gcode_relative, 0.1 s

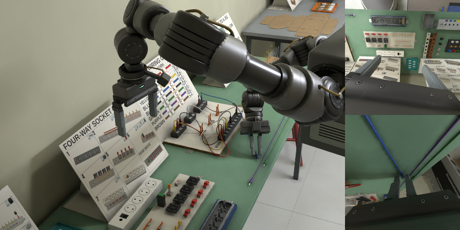R 407 -114 21, -40 51 -77, -78 -62 0, 15. L 450 470 429, 0 0 -100, 0 100 0, 110. Base. Camera -252 1170 998, 56 -67 -49, -78 -62 -5

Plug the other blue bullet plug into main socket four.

T1 G91 G1 X0.1 Y0.1 Z-1.3
